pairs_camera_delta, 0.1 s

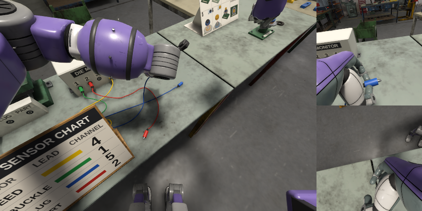R 316 -298 373, 31 -43 85, 13 90 41, 16, tips 17 25 106, 17 68 108, 6 43 74, -10 40 66. L -4 -133 511, 28 19 94, 77 54 -33, 2, tips 17 -34 106, 19 -57 107, 6 -45 62, -10 -43 55. Base. Head 0 59. Camera 488, 0 -51 -86

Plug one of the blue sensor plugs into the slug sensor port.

R: position x=+0 y=+0 z=+0 grip=+1 thumb thumb_x=+0 thumb_y=+0 thumb_z=+0 index index_x=+0 index_y=+0 index_z=+0 middle middle_x=+0 middle_y=+0 middle_z=+0 ring ring_x=+0 ring_y=+0 ring_z=+0 | L: position x=-48 y=-16 z=-17 rotation rx=-0.5 ry=-3.9 rz=-6.4 grip=-2 thumb thumb_x=+3 thumb_y=-18 thumb_z=-11 index index_x=+4 index_y=+17 index_z=-12 middle middle_x=+0 middle_y=+0 middle_z=-1 ring ring_x=+0 ring_y=+0 ring_z=+0 | base forward=+0 left=+0 turn_left=+0.0
